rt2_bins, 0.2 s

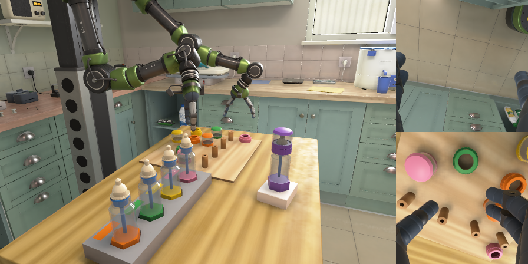R 486 -237 982, -1 0 -100, -39 92 1, 57, tips 0 -38 146, 12 36 146, -12 37 147. L 601 221 895, 0 0 -100, -100 0 0, 126, tips 0 75 145, 12 -74 147, -12 -74 147. Base. Camera 748 -1087 1262, -26 91 -33, 96 26 -2

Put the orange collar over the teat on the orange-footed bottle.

0 121 158 111 127 128 136 139 128 128 128 128 128 128 128 128 128 128 128 128 128 128 128 0 128 128 128 128 128 128 128 128 128 128 128 128
